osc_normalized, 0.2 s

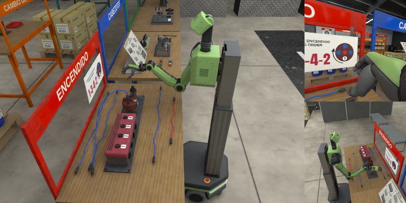R 653 -141 193, 60 35 -72, 78 -47 42, 49, tips 15 15 125, 21 79 126, 5 79 125, -13 79 122. Base. Camera 62 1440 1149, 19 -78 -59, -98 -21 -3

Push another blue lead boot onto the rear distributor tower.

[0.136, 0.024, -0.149, -0.154, 0.138, 0.072, -0.02, 0.000, 0.000, 0.000, 0.000, 0.000, 0.000, 0.000, 0.000, 0.000, 0.000, 0.000, 0.000, 0.000, 0.000, 0.000]
